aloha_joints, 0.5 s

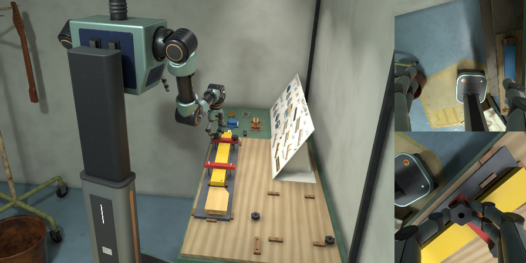R joints 15 -4 80 -4 -95 26, 502 -213 113, 0 0 -100, 91 -42 0, 26, tips 0 -22 145, 12 22 147, -12 21 147. L joints 38 -7 77 -6 -114 92, 594 181 288, 0 0 -100, 0 -100 0, 126, tips 0 75 145, 12 -74 147, -12 -74 147. Torso joints 901. Base. Camera -1102 -833 936, 83 37 -42, 41 -91 0
[0.660, -0.129, 1.335, -0.111, -1.993, 1.602, 1.00, 0.000, 0.075, 0.145, 0.012, -0.074, 0.147, -0.012, -0.074, 0.147, 0.255, -0.067, 1.403, -0.070, -1.655, 0.445, 0.20, 0.000, -0.022, 0.145, 0.012, 0.022, 0.147, -0.012, 0.021, 0.147, 0.901, 0.000, 0.000, 0.000]

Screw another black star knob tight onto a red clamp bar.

[0.661, -0.128, 1.334, -0.110, -1.992, 1.602, 1.00, 0.000, 0.075, 0.145, 0.012, -0.074, 0.147, -0.012, -0.074, 0.147, 0.268, -0.072, 1.386, -0.072, -1.656, 1.595, 0.09, 0.000, -0.002, 0.137, 0.012, 0.004, 0.141, -0.012, 0.004, 0.141, 0.901, 0.000, 0.000, 0.000]
